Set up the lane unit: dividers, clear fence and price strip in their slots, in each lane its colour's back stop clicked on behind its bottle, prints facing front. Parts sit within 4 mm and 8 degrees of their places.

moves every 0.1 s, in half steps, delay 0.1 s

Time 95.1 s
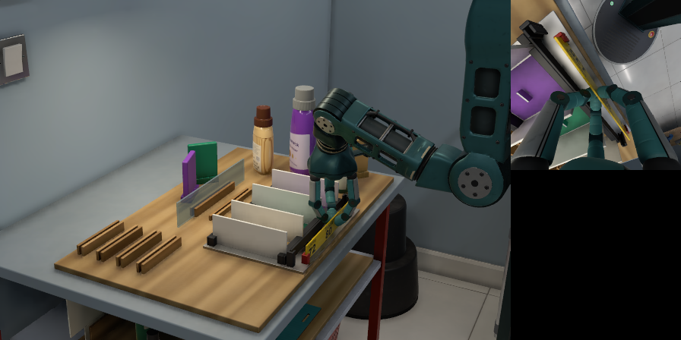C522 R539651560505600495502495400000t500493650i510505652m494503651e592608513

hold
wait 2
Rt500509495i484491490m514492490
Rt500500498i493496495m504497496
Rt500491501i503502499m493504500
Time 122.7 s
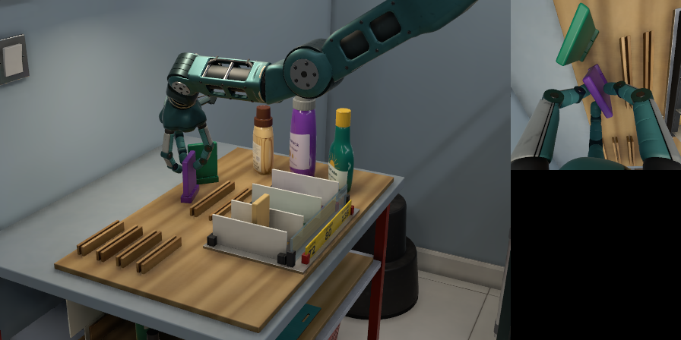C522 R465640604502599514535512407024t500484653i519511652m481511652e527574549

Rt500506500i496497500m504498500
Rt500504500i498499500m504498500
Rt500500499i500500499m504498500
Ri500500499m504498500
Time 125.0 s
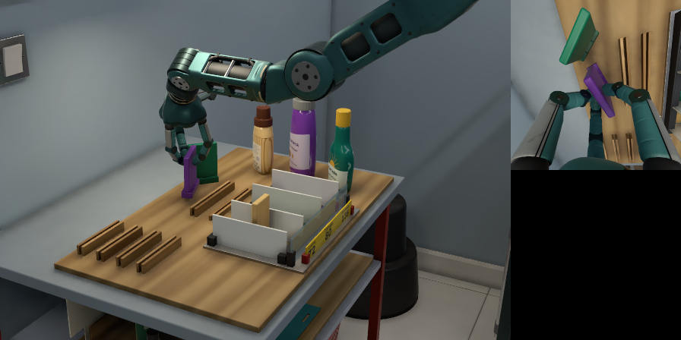C522 R465636604502599514535513407004t500494649i517510652m495503651e528575548

R557458486499516499500
R577456478499518496500
R590456474499518496500
R598458470497518497500
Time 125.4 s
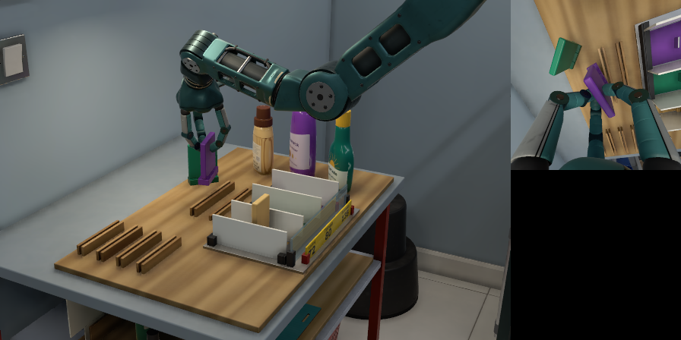C522 R477627601505599513524512404004t500494649i517510652m495503651e535584545

R602464466496518498500
R606468462496516498500
R608478461497516500500
R604488462497516500500
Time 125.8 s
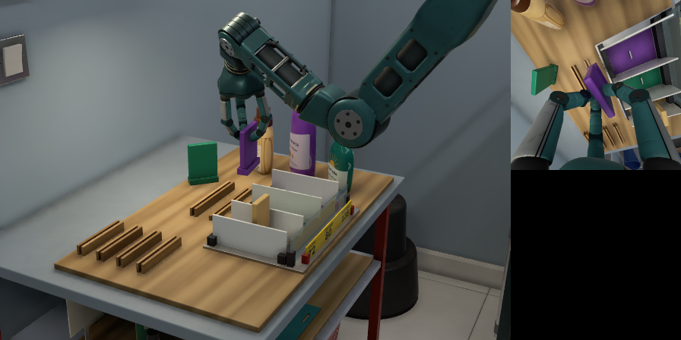C522 R499619594507599511512510401004t500494649i517510652m495503651e547595540

R585508468496512498500
R563526477497508497500
R535548487497506497500
R510560496
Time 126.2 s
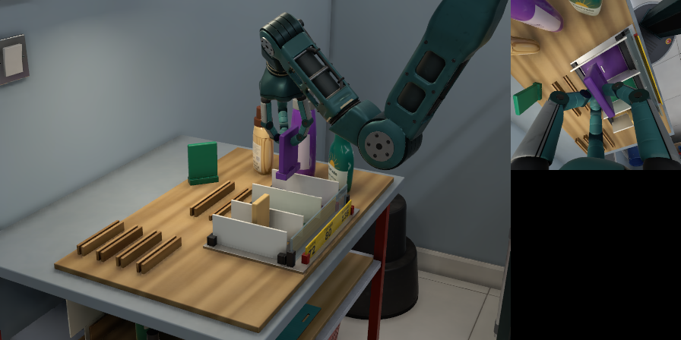C522 R518620586507599508503508400004t500494649i517510652m495503651e560602534

R500556500
R500544500
R500524500
hold
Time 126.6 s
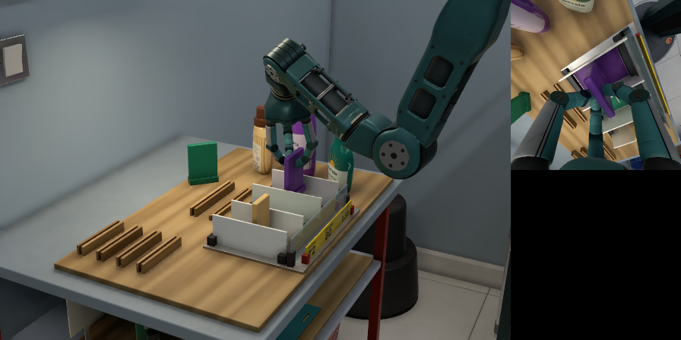C522 R519632586508599507501507400004t500494649i517510652m495503651e565604531

hold
R500502500500500503500
R501506501501500504500
R501510501
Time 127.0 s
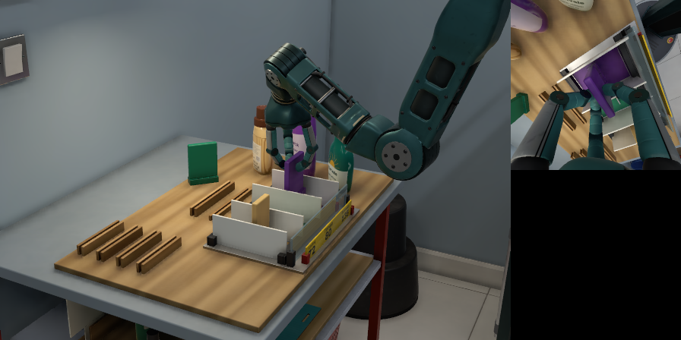C522 R520633586507599507501507400004t500494649i517510652m495503651e566604531

R501512501
R500516500
R500516500
hold
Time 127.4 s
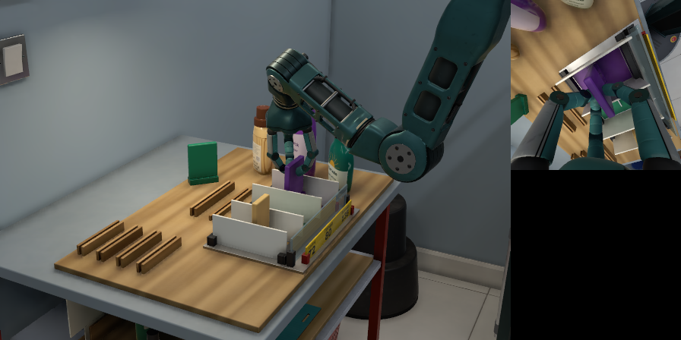C522 R520636586506600508501508400004t500494649i517510652m495503651e567605530

hold
hold
R500508500
R500516500
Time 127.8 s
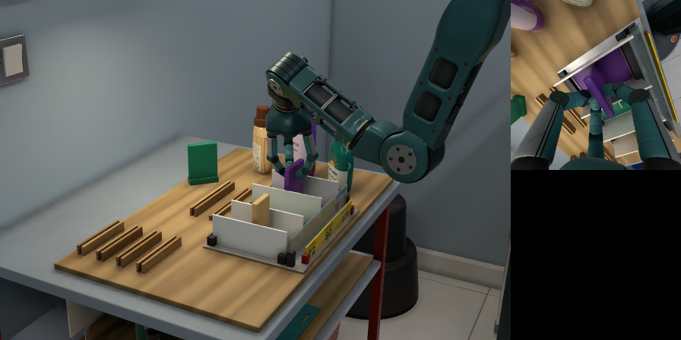C522 R520637586506600508501508400004t500494649i517510652m495503651e567605529

R500518500
R501520499i465480472
R501524499
R501526499
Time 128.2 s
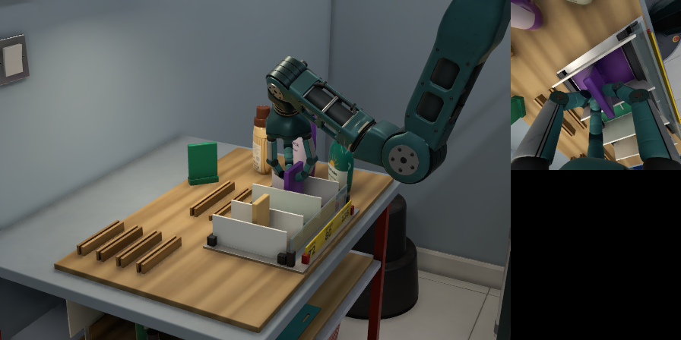C522 R519639586505599509501509400004t500494649i517510651m495503651e568605529

R501526501
hold
Rt500522484
hold
R501522501
R501516501
R500508500
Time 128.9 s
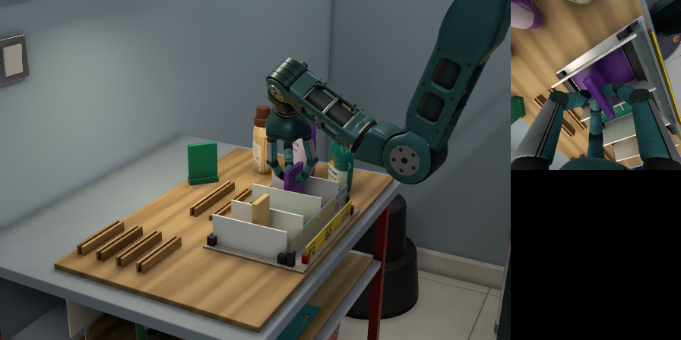C522 R519639586505599509501509400004t500494649i517510650m495503651e568605529

R500502500500500500500
R500496500
R500494500
R500494500501500501500
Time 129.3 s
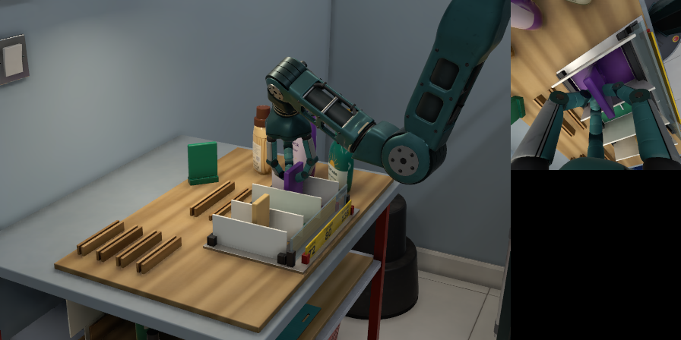C522 R519639586506599508501508400004t500494649i517510651m495503651e568605529

hold
hold
Rt500486503i498499496m500500497
Ri508504498m491505500
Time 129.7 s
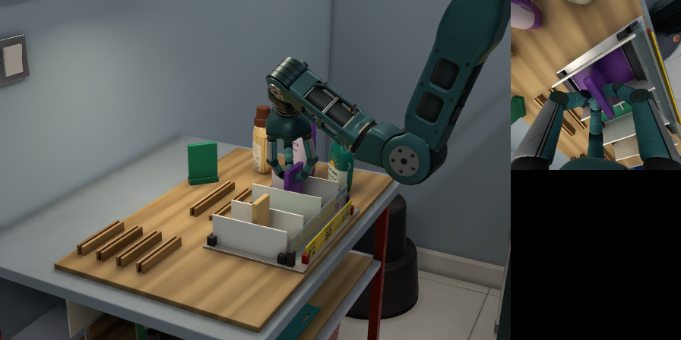C522 R519639586505599509501509400004t500494649i517510651m495503651e568605529

hold
Rt500494502i508505498m492505499
Ri506504501m490506502
Ri502501503m494503502
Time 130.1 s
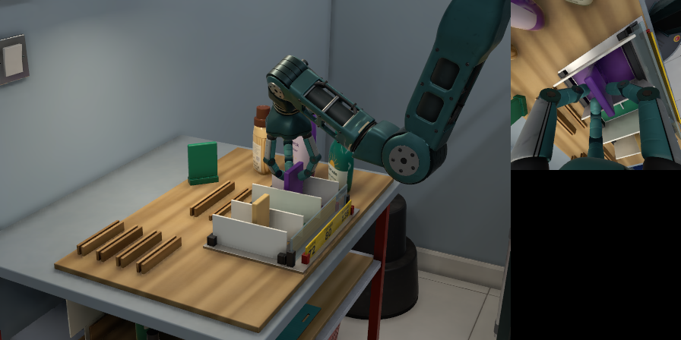C522 R519638586505599509501509400024t500481652i524514649m488507650e568605529

Ri499499503m497502502
Ri497498502
hold
Ri498499501
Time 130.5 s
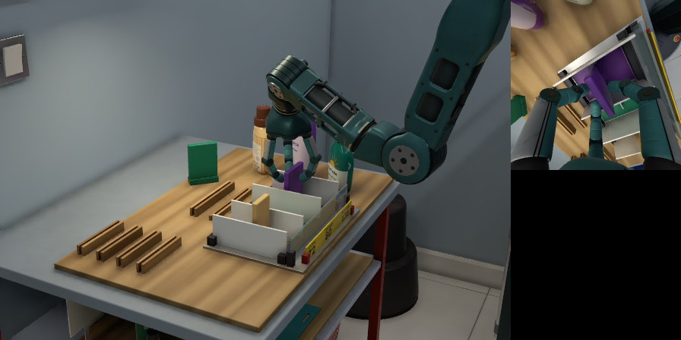C522 R519638586505599509501509400030t500480652i525515652m482510652e568605529

hold
hold
R500480500t500492500i501500500m493504500
R500458500t500486500i506503500m488507500
R496450504t500486500i507504500m488507500
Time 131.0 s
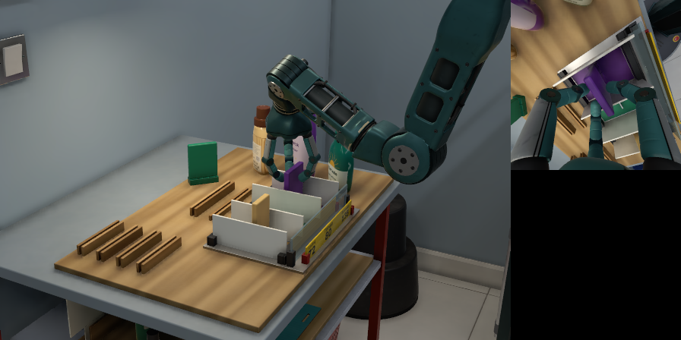C522 R519636586505599509501509400030t500478652i524514652m481511652e568605529

R490452509499496501500
R469454525496492504500
R447460543495488507500
R428470558494482511500
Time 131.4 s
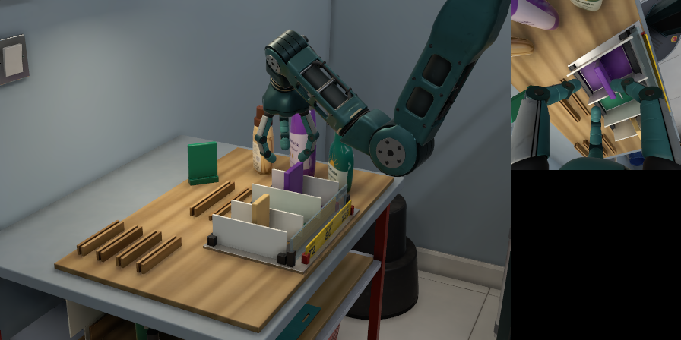C522 R516626589503600508504508400053t500465652i530517653m470517652e562602534

R416478568494480514500
R412482572492480515500
R412488572494480517500
R415494570493480520500
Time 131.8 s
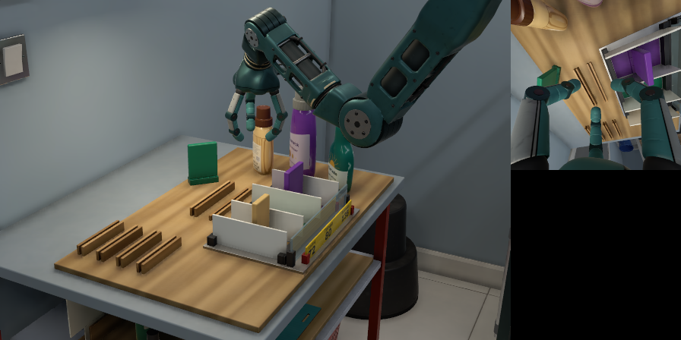C522 R498620603494600502518503402054t500465652i531518653m469518652e550594547

R418500564493484520500
R428508558493488520500
R438516548495490518500
R454524536497494514500
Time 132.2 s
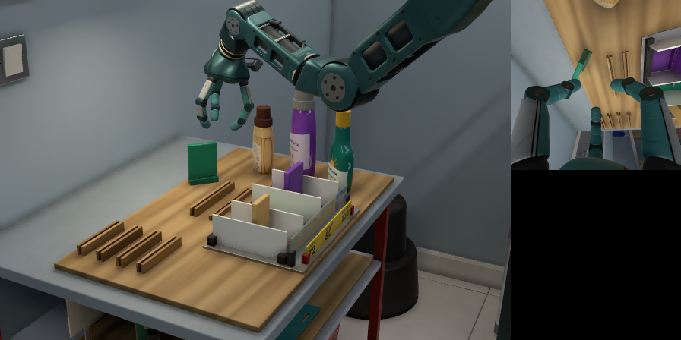C522 R480620617481598495529501404054t500465652i531518653m469518652e542582559

R471528524497498511500
R485532511
R496532501
R500520497
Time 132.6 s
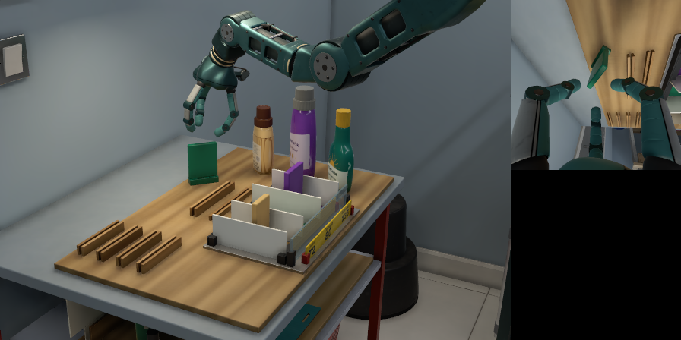C522 R473626623474596491532500405054t500465652i531518653m469518652e540575564

hold
hold
R500516500t500503500i497499500m502499500
R500534500t500505500i496497500m504498500
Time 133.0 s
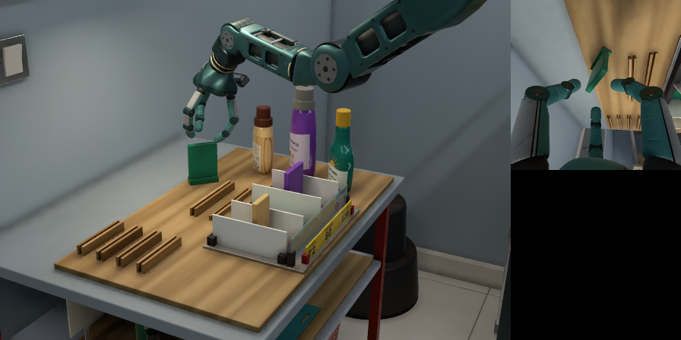C522 R473628622474596491532500405054t500465652i531518653m469518652e540576564

R500542500t500505500
R500542500t500505500i496497500m504498500
R500534500t500505500i496497500m504498500
R500520500t500505500i496497500m504498500
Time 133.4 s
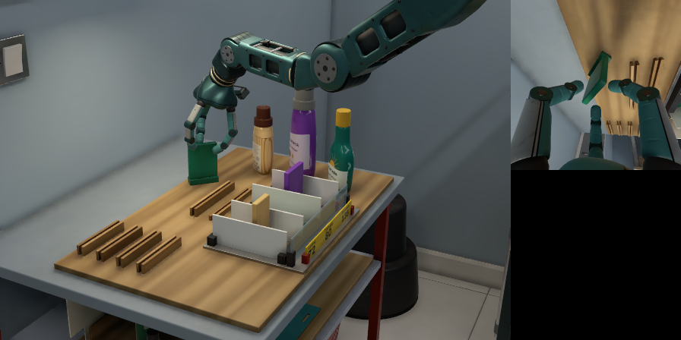C522 R473637622474596491532500405044t500470652i526515653m473516652e540576564

R500508500t500505500i496497500m504498500
Rt500505500i496497500m504498500
Rt500505500i496497500m504498500
Rt500505500i495497500m504498500
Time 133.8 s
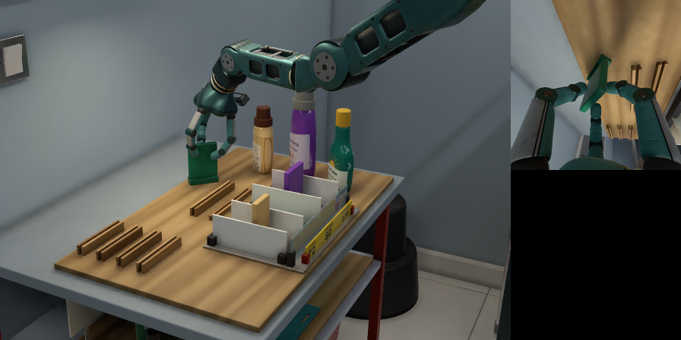C522 R473640623474596491532500405033t500476652i521512653m477513652e540575564

Rt500505500i495497500m504498500
Rt500505500i495497500m504498500
Rt500505500i495497500m504498500
Rt500501500i498499500m504498500
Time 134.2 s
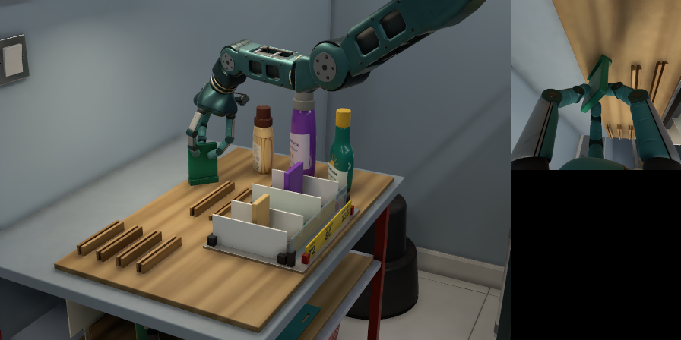C522 R473640622474596492532501405022t500482653i516509653m482511652e540575564

Ri500500499m504498500
Rt500500499m505497500
hold
Rm505497500
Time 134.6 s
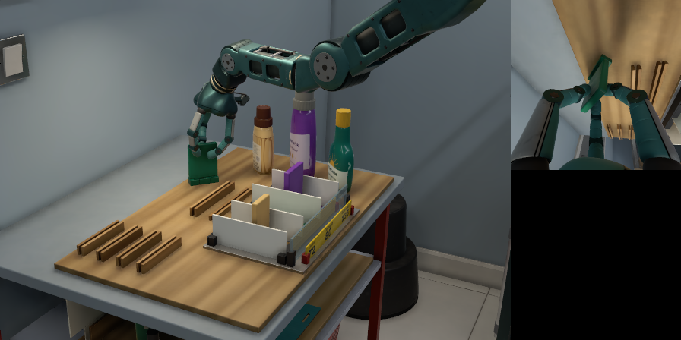C522 R473639622474596492532501405019t500482653i515509653m485509653e540575564

Rt500507497i493496497m508496496
Rt500519491i479488487m521488486
Rt500529483i468481475m531482473
Rt500532479i470482474m532481470
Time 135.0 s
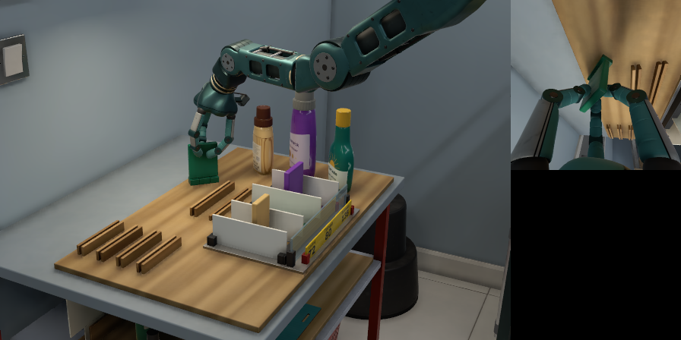C522 R473640622474596492532500405012t500483652i511507650m490506652e540575564

Rt500533478i474485479m528483475
Rt500533479i477486481m525484478
R500498500i478485481m525484478
R500486500i478485481m524483478
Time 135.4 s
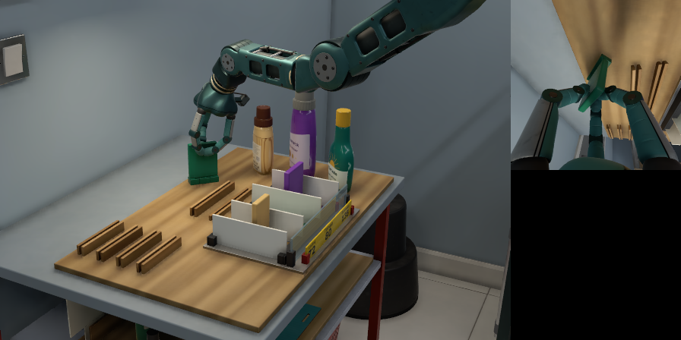C522 R473640622474596492532500405006t500481653i506504648m494504649e540575564

R497472497i478485481m524483478
R488468481500496500500t500533478i479484481m524483477
R475468461500490500500i479484481m523482478
R459466437501486499500i479484481m523482478
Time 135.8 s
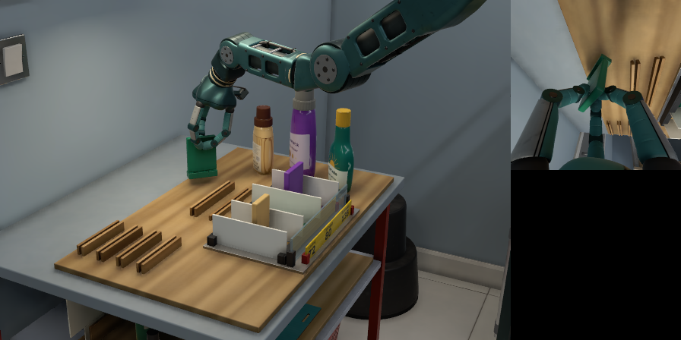C522 R472635621473596491533501406006t500481653i506504648m494504649e540576563

R446466420501482499500i480483481m523481478
R440468408500480500500t500534478i480483482m522481478
R437468401500478500500i480483482m522481478
R439468401500478500500i481483482m522480478
